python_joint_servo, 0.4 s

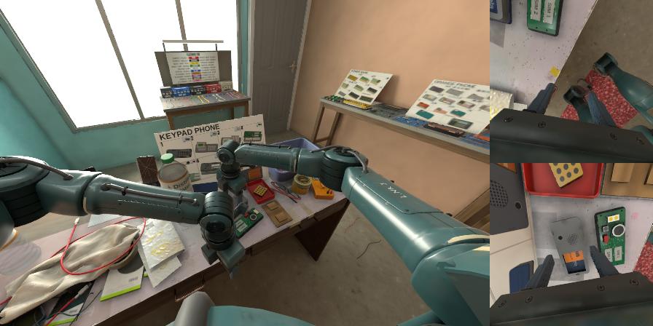R joints 78 18 -89 71 80 -83 -66, 539 -77 53, 0 1 -100, -87 -49 -1, 68. L joints 91 10 -108 111 84 -73 40, 319 -18 62, 0 0 -100, -88 -48 0, 64. Torso joints 326. Base. Head -14 36. Camera 114 -21 530, 78 -20 -59, -24 -97 0
right.servo_j([1.361, 0.314, -1.558, 1.235, 1.404, -1.446, -1.150])
right.gripper.move(0.068)
left.servo_j([1.581, 0.181, -1.883, 1.942, 1.469, -1.281, 0.702])
left.gripper.move(0.064)
torso.move(0.326)
base.move(0.000, 0.000, 0.000)
head.move(-0.246, 0.628)

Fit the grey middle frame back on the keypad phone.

right.servo_j([1.316, 0.300, -1.569, 1.194, 1.375, -1.402, -1.171])
